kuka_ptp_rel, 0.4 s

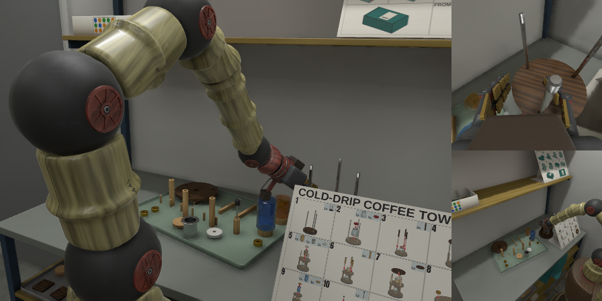R joints 18 -12 66 83 -101 29 129, 614 -322 989, 48 -65 -59, -82 -57 -5, 82. Torso joints 182. Base. Camera -361 -225 1397, 94 17 -28, 19 -98 2

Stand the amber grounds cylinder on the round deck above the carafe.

PTP_REL {A1 1.02, A2 1.12, A3 -11.96, A4 6.13, A5 12.63, A6 -2.91, A7 -14.37}
